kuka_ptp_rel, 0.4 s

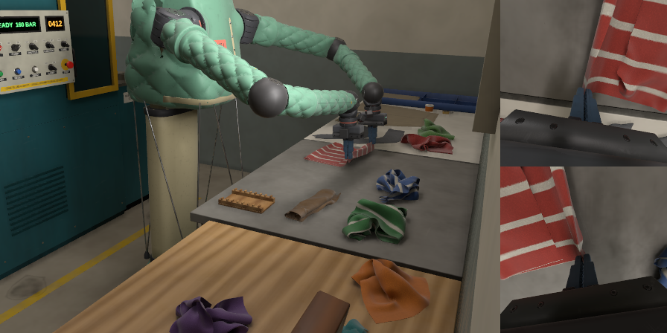R joints 72 21 -96 104 64 -82 0, 672 85 848, 11 -1 -99, 99 -7 11, 3. L joints 68 61 -91 112 68 -72 -40, 690 336 851, 10 -1 -99, -99 7 -10, 3. Torso joints 756. Base. Camera 1228 -1631 1393, -48 82 -32, 86 51 2

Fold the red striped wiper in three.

R: PTP_REL {A1 0.56, A2 0.26, A3 -1.65, A4 5.12, A5 -7.02, A6 -1.40, A7 5.79}
R: GRIP(5.7)
L: PTP_REL {A1 -1.13, A2 3.09, A3 0.18, A4 5.37, A5 -6.97, A6 3.04, A7 4.16}
L: GRIP(5.2)
